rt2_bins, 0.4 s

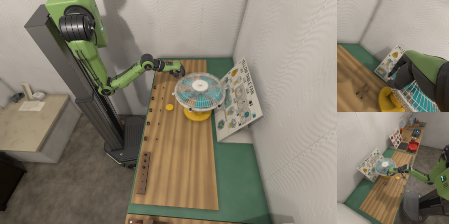R 501 -141 211, 41 1 -91, 91 2 41, 12, tips 15 29 125, 15 67 126, 6 43 74, -10 40 66. Base. Camera 362 -919 887, 4 61 -79, 99 -15 -7

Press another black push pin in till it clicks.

0 125 129 120 128 128 128 228 128 128 128 128 127 128 128 128 128 128 128 128 128 128 128
